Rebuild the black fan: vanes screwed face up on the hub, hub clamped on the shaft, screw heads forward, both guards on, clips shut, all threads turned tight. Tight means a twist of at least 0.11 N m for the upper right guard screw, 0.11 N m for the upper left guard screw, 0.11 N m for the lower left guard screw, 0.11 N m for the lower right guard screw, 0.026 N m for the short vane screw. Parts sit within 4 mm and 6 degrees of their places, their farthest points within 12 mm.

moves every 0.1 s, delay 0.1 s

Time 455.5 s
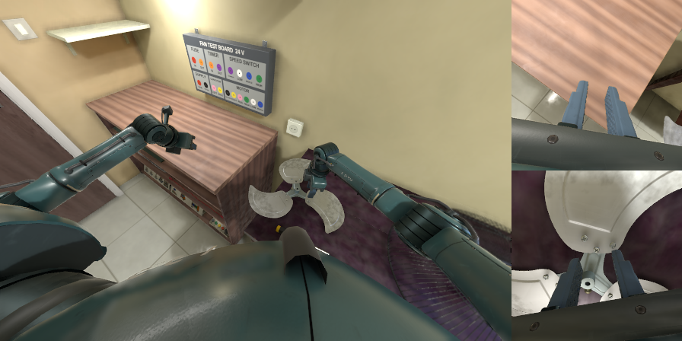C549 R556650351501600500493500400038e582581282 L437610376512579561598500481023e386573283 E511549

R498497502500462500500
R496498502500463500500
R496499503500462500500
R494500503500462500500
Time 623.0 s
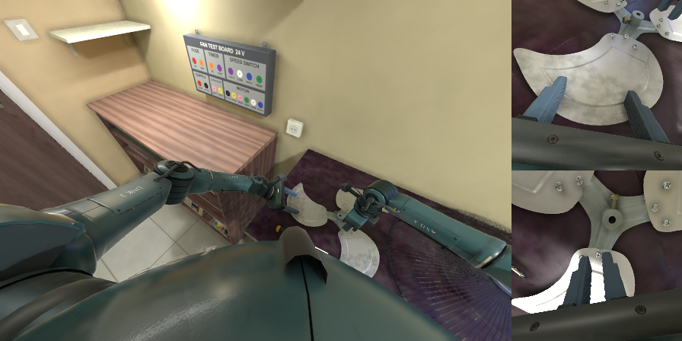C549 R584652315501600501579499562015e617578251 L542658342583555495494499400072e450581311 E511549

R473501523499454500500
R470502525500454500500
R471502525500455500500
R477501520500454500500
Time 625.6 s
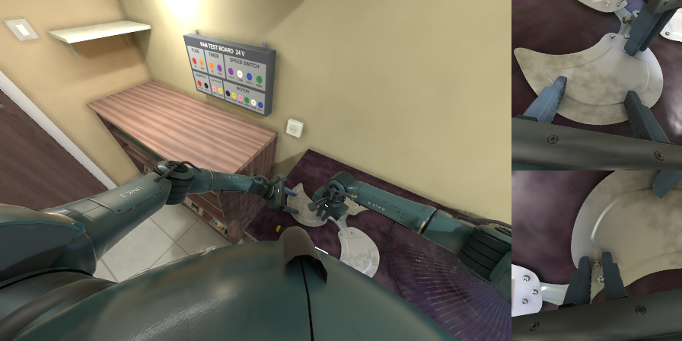C549 R566660328501600500439501579015e604579270 L542658342583555495494499400072e450581311 E511549

R500502501
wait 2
R500501501500500500496
R498501499
R496501498
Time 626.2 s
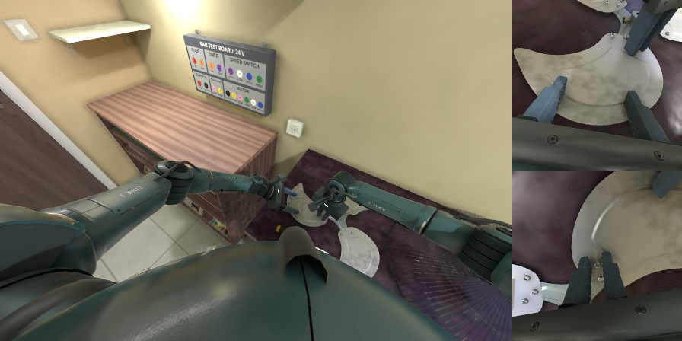C549 R565660328501600500439501579012e604579270 L542658342583555495494499400072e450581311 E511549

R498501498
R502501499
R508502504
R512502509
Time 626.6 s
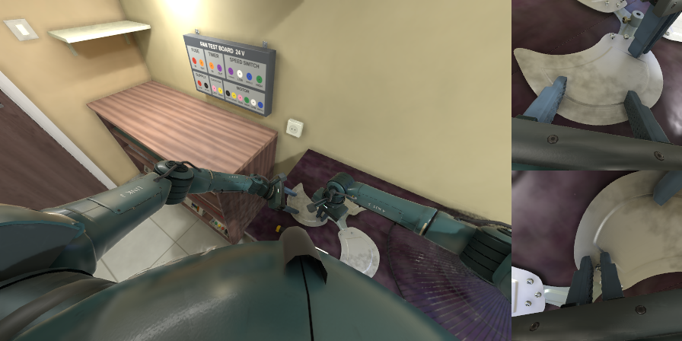C549 R565659327501600501439500579011e604579269 L542658342583555495494499400072e450581311 E511549

R509502509
R501501506
R493501500
R490501495
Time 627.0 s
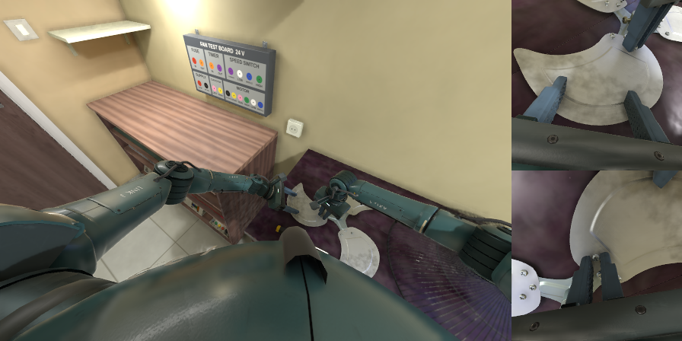C549 R567660329501600500439501579011e603579270 L542658342583555495494499400072e450581311 E511549

R493501494500500501500
R500501496
R508502502
R511502508
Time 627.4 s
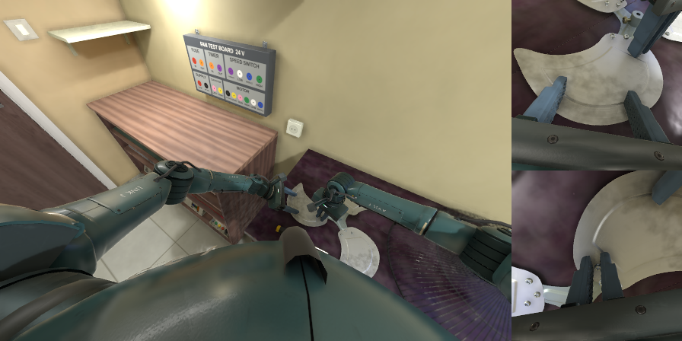C549 R565659327501600501439500579011e604579269 L542658342583555495494499400072e450581311 E511549

R509502509
R502502507
R493501501
R489501495
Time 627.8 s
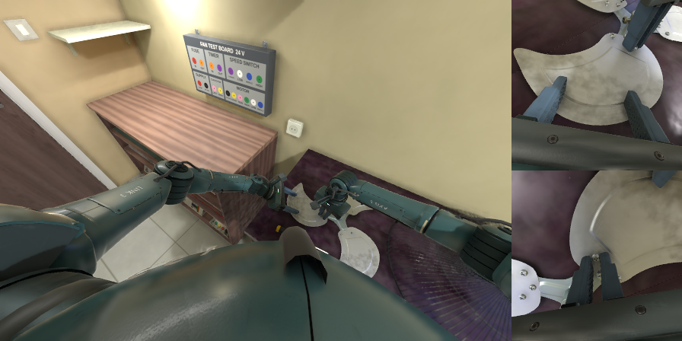C549 R567660329501600500439500579011e604579270 L542658342583555495494499400072e450581311 E511549

R492501493
R499501496
R508502502
R511502508
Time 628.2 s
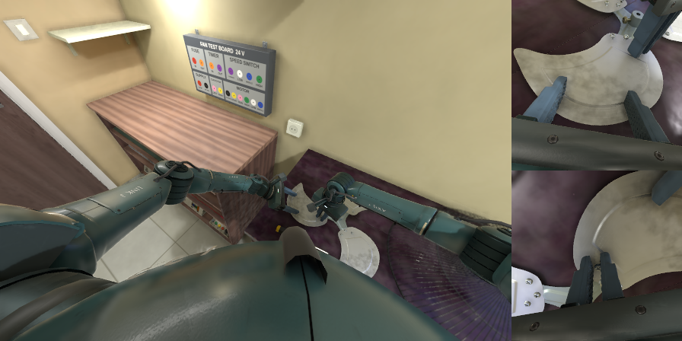C549 R565659327501600501439500579011e604579269 L542658342583555495494499400072e450581311 E511549

R509502509
R502502507
R493501501
R489501495
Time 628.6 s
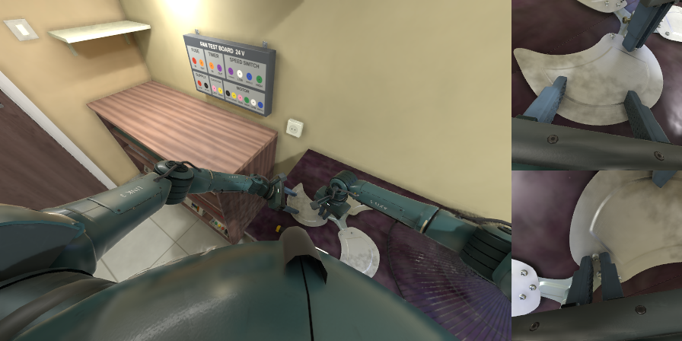C549 R567660329501600500439500579011e604579270 L542658342583555495494499400072e450581311 E511549

R492501493
R499501496
R508501502
R511502508
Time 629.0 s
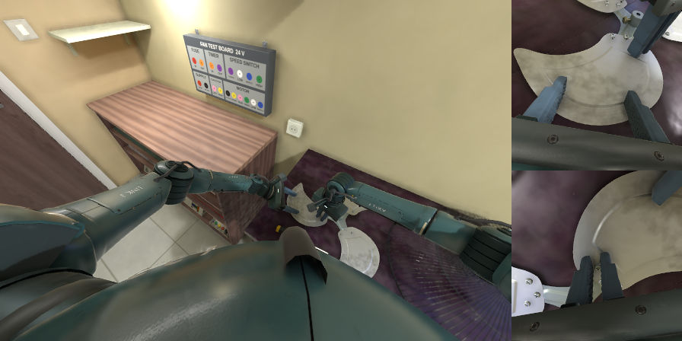C549 R565659327501600501439500579011e604579270 L542658342583555495494499400072e450581311 E511549

R509502509
R501502506
R493501500
R489501495
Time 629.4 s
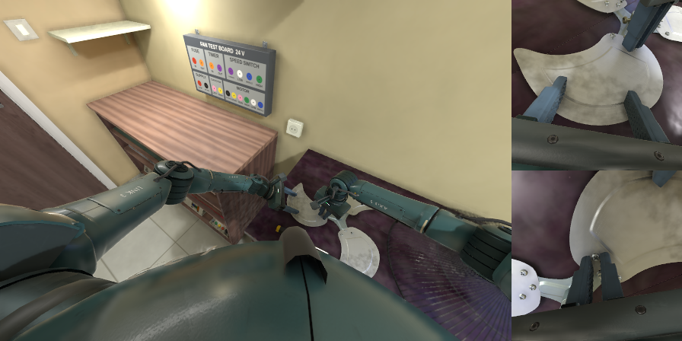C549 R567660329501600500439500579011e604578270 L542658342583555495494499400072e450581311 E511549

R491501495
R496501497
R502502501
R506502504
